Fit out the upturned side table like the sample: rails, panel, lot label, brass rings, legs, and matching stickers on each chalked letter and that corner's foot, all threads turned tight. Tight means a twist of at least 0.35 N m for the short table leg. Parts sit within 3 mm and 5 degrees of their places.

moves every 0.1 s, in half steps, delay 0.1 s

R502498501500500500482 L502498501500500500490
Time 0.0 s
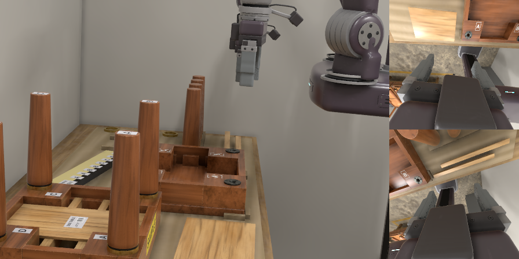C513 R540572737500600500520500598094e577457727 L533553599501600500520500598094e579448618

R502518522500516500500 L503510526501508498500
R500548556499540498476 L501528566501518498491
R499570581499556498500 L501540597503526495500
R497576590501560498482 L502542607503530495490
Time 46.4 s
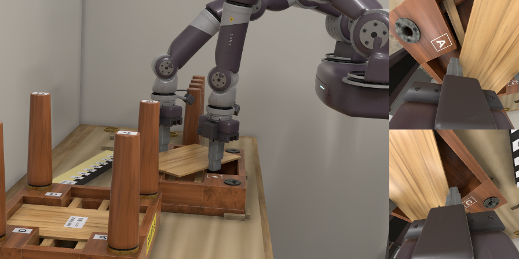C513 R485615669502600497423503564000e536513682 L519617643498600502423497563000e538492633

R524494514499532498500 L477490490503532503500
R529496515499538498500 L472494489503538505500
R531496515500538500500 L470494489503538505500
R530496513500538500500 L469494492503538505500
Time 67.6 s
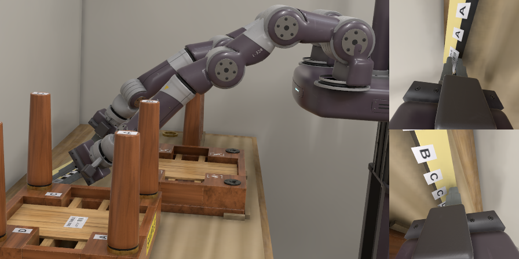C513 R430626697443580516423440523000e523549704 L422628632422558523556581484013e520549623

hold
L501502502500500500500
hold
L501500502
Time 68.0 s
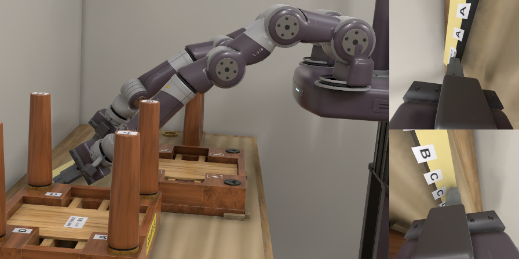C513 R430626697442580516423440522000e523549704 L422627632422557524555582484000e521549623

L501498502
L499494502
L499492502
L499486502
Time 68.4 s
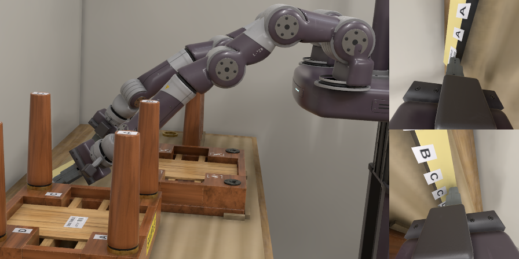C513 R430626697443580516423440522000e523549704 L422627632422558523555582484000e520549623

L497482503
L495474503
L493468504
hold
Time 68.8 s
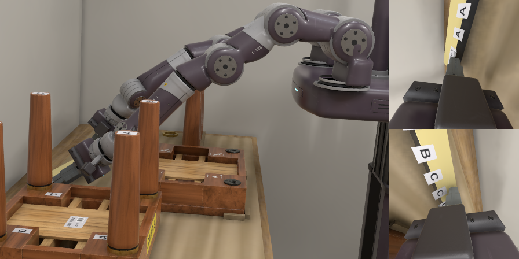C513 R429626697443580516423440522000e523549704 L422627632423559523557581484000e520547623

L501480502
L504478501
hold
R513514501
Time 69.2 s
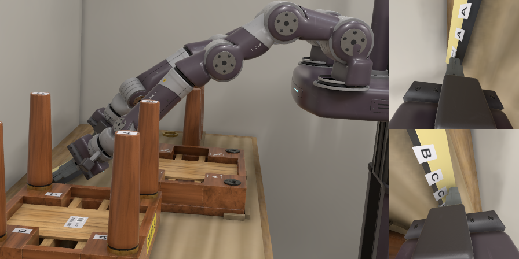C513 R429625698442580516423440522000e523548704 L421625633423559523557581484001e520545623

L502488499502500506500
L502486499
R515508500 L500472500
R515500500 L502458506502500506500
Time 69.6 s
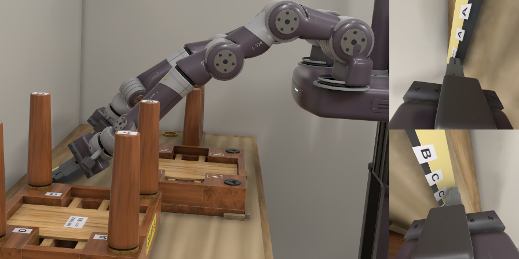C513 R429625698442580516424440523000e523548705 L422624633422558523556581484001e520544623

R514486498 L518446528511500511500
R517472502498500494500 L540446558521498515500
R534448518498496486500 L557456588520496513500
R550428547498494478500 L562472608513494509500
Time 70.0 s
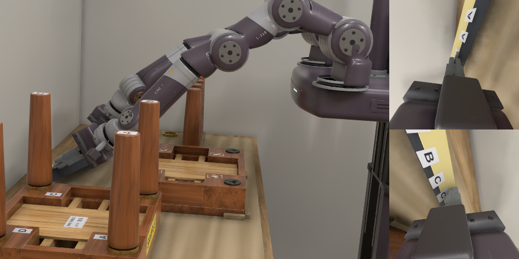C513 R429622697443581516422441523000e523543704 L424615636419553524552585490003e524538625

R560426569497494474500 L565490605505492503500
R565434572497494474500e498436525 L558500601499492498500e532484560
R566440569500494475500e517474526 L552498594497492497500e524476560
R570440568498494478500 L553490591497492497500
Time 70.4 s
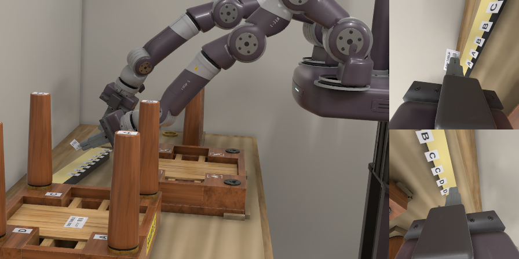C513 R440609709456589513413454520000e524521711 L435610658415548523548588497000e534534637

R572438570497494480500 L555482591498492499500
R573438572497494480500 L554478593496492499500
R572440570497494480500 L553478591496492499500
R570440568497494480500 L553476589494490500500
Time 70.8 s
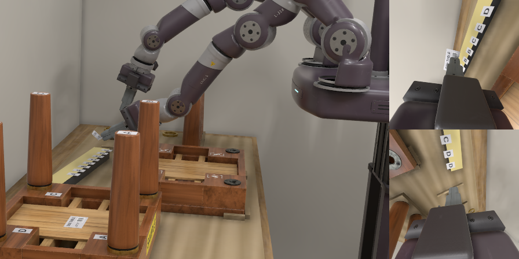C513 R454597723469594510407467516000e532507721 L446607678415549518549587498000e540528650

R571440566497494482500 L554474587492488500500
R571438566497492482500 L555474581491488498500
R573440565496492485500 L546478564493492498500
R573440565496494485500 L533484545498494499500
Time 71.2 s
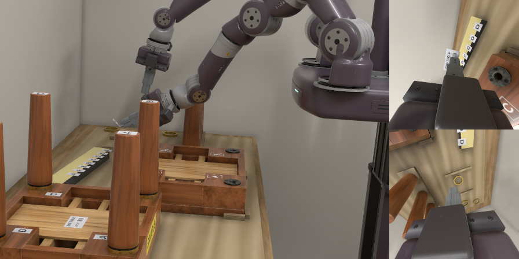C513 R469585737480598506403479512000e540494728 L457602697414550509550587497000e544521664

R573440565496494485500 L516492523
R570444562496492485500
R558454549497494488500 L501500496500500500500
R542466534498496492500
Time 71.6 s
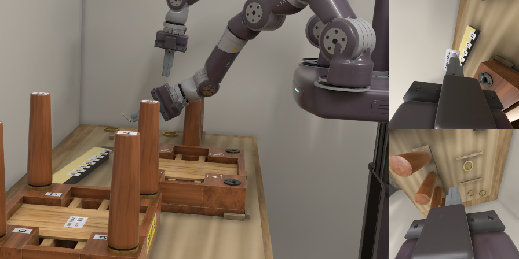C513 R483573751489599502401489507000e549484735 L461600704414550506550586497000e546519670

R523480517
R510492506
hold
hold
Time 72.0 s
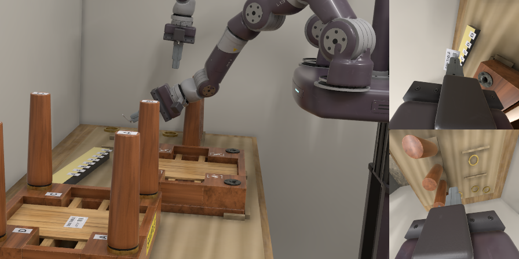C513 R489569756492600500400492506000e553481737 L461600703414550506550586497000e546519669

hold
hold
R501498496
R500498494 L501496496
hold
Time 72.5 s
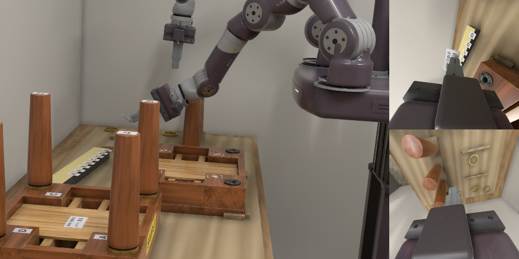C513 R488569755493600501400493506000e552481737 L461600703414550506550586497000e546519669

L501498496
hold
hold
B499502500
B495508500
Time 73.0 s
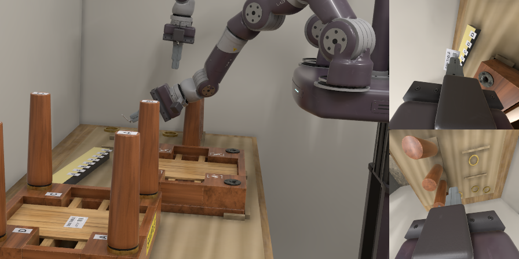C513 R488569755493600501400493506000e552481737 L461600703414550506550586497000e546519669

B489518500
B484528500
B479537499
B474544499
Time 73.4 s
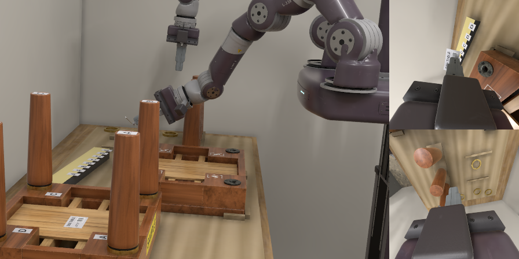C513 R493569747493600500400493506000e556481730 L465600695414551506550586497000e550519662

B470550500
B468555500
B466558499
B465560499
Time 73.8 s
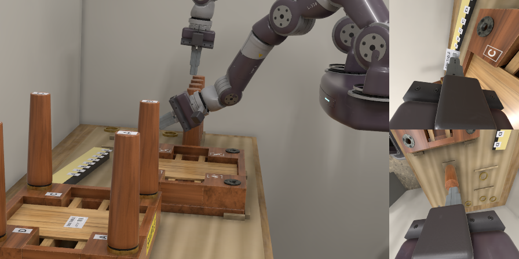C513 R504569725493600501400493506000e567481709 L477600673414550506550586497000e560519641

B464560500
B465559500
B467555499
B471551499
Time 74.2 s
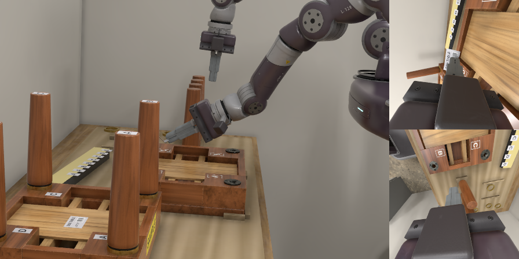C513 R518569699492600501400492506000e580481684 L490600647414550506550586497000e573519616

B474544500
B478537500
B483529500
B489520500
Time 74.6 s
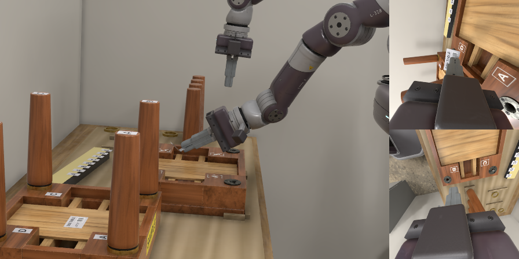C513 R527569680492600501400492506000e590481664 L500600628414550506550586497000e583519596

B495509500
hold
hold
R476530488 L506516540 B500500500
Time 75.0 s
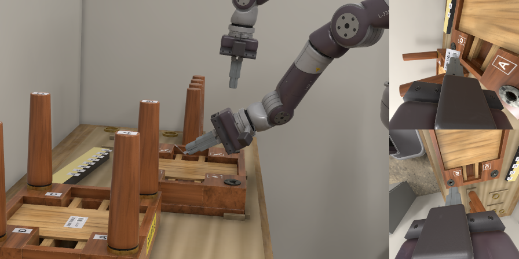C513 R529569677492600501400492506000e593481659 L501600625414550506550586497000e586519591

R453558465499500498500 L516530568
R440572454 L522538583500500500500
R437574457 L521538586
R439576458 L522538589
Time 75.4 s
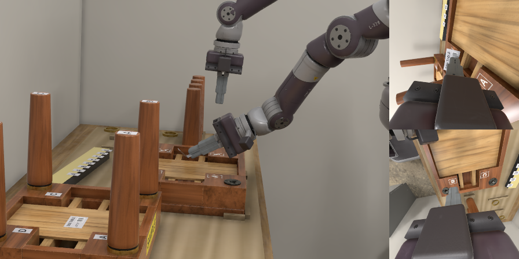C513 R519581671494600501400494506000e584489658 L504607639414551506551586497000e586526599

R443576457 L521536586
R443574455499500502500 L516530566
R442576453 L507522544
R442578453 L499514521
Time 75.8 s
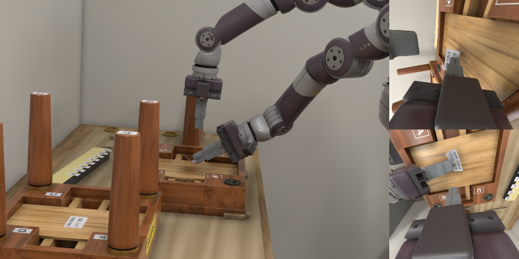C513 R506597663494600500400494506000e572505655 L507614655414551506551586497000e588538609

R447578458501500504500 L494508508
R461566469 L492504500500500500500
R478548481 L494502500
R492528492
